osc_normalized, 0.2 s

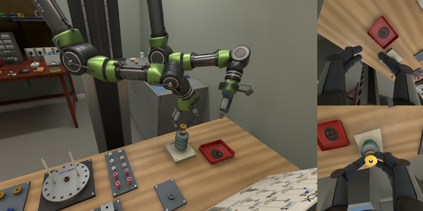R 393 245 156, -1 -1 -100, -15 -99 2, 19, tips 0 -18 144, 12 18 146, -12 17 146. L 412 433 192, 0 0 -100, 58 -82 0, 37, tips 0 28 146, 12 -26 147, -12 -26 147. Base. Camera 821 -76 561, -78 37 -51, 41 91 3

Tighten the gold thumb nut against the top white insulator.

[0.000, 0.006, 0.000, 0.007, -0.001, -0.167, 0.94, 0.000, 0.000, 0.000, 0.000, 0.000, 0.000, 0.000, 0.000, 0.000, 0.000, 0.000, 0.000, 0.000, 0.000, 0.000, 0.41, 0.000, 0.000, 0.000, 0.000, 0.000, 0.000, 0.000, 0.000, 0.000, 0.000, 0.000, 0.000]
